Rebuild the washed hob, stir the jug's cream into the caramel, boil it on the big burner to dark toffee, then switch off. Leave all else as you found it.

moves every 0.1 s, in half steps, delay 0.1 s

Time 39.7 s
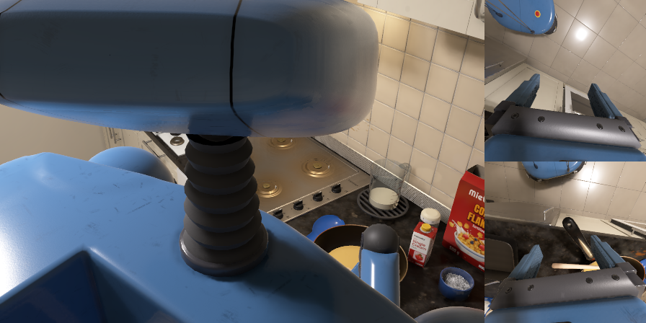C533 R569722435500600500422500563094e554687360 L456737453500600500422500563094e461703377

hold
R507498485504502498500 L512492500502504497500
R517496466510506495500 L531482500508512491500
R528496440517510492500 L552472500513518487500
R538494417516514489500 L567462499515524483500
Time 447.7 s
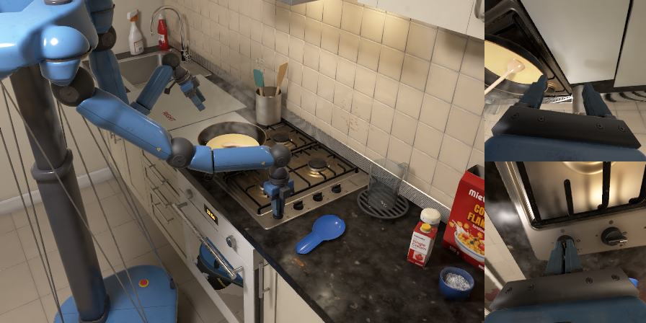C533 R527756572500600500585500553009e449687563 L455721713550587502496500600070e378717667

hold
hold
hold
hold
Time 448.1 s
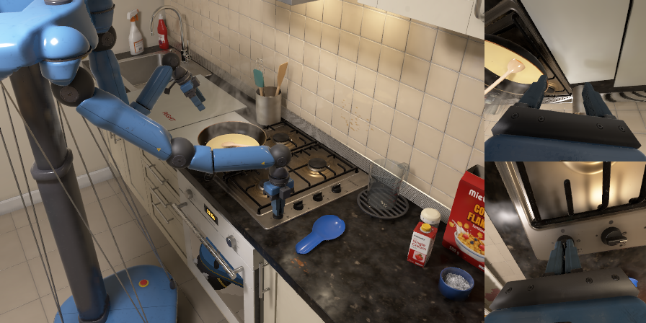C533 R527756572500600500585500553009e449687563 L455721713550587502496500600070e378717667

hold
hold
hold
hold
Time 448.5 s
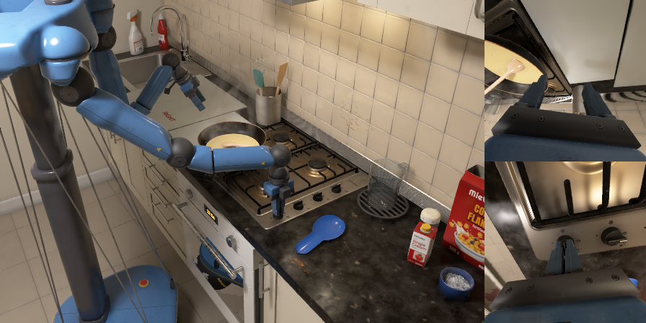C533 R527756572500600500585500553009e449687563 L455721713550587502496500600070e378717667

hold
hold
hold
hold
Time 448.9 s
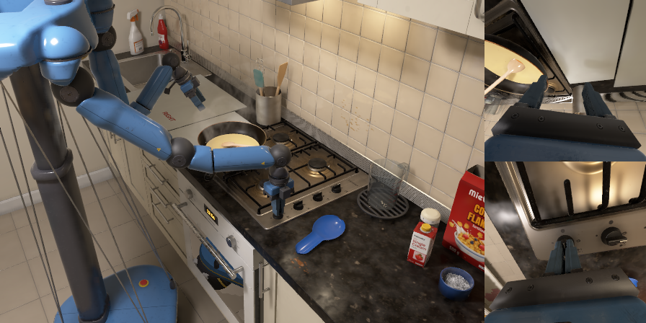C533 R527756572500600500585500553009e449687563 L455721713550587502496500600070e378717667

hold
hold
hold
hold
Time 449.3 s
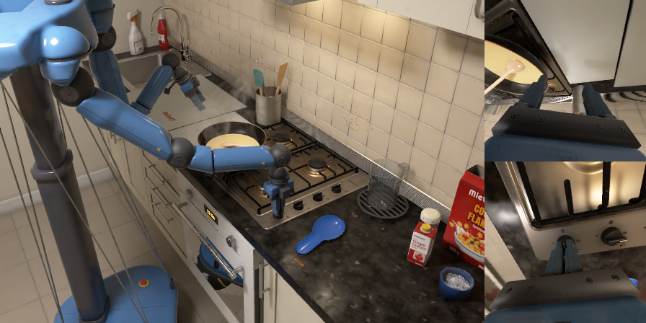C533 R527756572500600500585500553009e449687563 L455721713550587502496500600070e378717667

hold
hold
hold
hold
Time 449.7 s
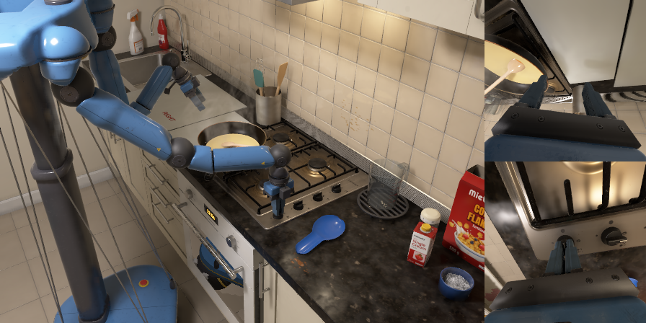C533 R527756572500600500585500553009e449687563 L455721713550587502496500600070e378717667

hold
hold
hold
hold
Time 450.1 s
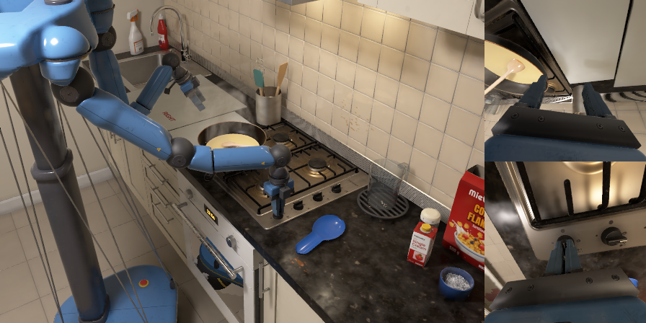C533 R527756572500600500585500553009e449687563 L455721713550587502496500600070e378717667

hold
hold
hold
hold
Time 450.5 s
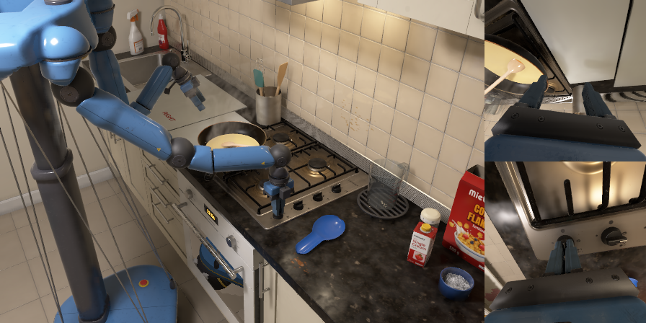C533 R527756572500600500585500553009e449687563 L455721713550587502496500600070e378717667

hold
hold
hold
hold
